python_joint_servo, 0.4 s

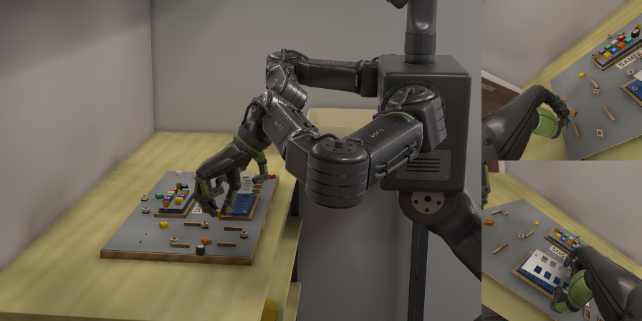R joints 91 29 -94 130 51 -84 102, 394 -10 69, -2 15 -99, 100 8 -1, 29, tips 17 17 107, 16 77 108, 6 45 63, -10 43 56, -22 42 51. L joints 77 67 -72 137 56 -85 70, 409 231 92, 0 0 -100, -100 -4 0, 4, tips 16 -36 124, 24 -54 126, 7 -56 125, -10 -43 56, -22 -41 51. Torso joints 336. Base. Camera 174 1693 581, 13 -96 -26, -99 -13 0
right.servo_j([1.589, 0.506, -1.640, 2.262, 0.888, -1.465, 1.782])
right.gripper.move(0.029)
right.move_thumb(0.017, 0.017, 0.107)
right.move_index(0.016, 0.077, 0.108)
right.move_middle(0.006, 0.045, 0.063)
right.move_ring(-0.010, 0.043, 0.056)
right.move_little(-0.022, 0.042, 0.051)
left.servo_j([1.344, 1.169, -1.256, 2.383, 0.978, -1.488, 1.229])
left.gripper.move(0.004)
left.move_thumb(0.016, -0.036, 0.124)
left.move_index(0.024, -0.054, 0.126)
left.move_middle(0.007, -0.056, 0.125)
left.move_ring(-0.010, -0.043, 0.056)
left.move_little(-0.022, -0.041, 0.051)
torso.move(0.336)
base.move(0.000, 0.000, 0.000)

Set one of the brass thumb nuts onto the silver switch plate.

right.servo_j([1.555, 0.439, -1.659, 2.227, 0.844, -1.513, 1.859])
right.gripper.move(0.014)
right.move_thumb(0.017, 0.026, 0.105)
right.move_index(0.017, 0.068, 0.105)
left.servo_j([1.344, 1.168, -1.256, 2.384, 0.978, -1.489, 1.230])
left.gripper.move(0.000)
left.move_thumb(0.017, -0.046, 0.121)
left.move_index(0.022, -0.048, 0.123)
left.move_middle(0.006, -0.050, 0.122)
